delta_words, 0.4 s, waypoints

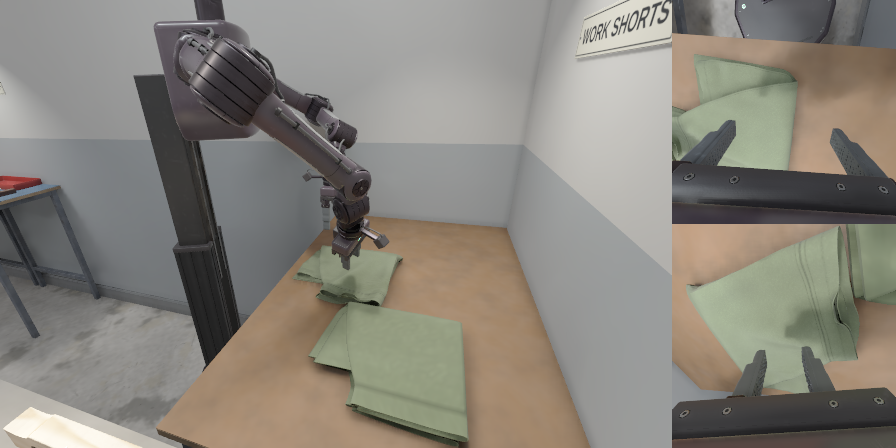R 23 435 744, 0 90 43, -56 36 -75, 40. L -27 412 960, -4 99 -10, 32 11 94, 110. Base. Camera 538, -2 40 91, 100 4 0

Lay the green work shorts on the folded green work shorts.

R right 63 down 15 away 79 tipnear 15 ccw 11 tipleft 4 L right 0 open 1 B500500500
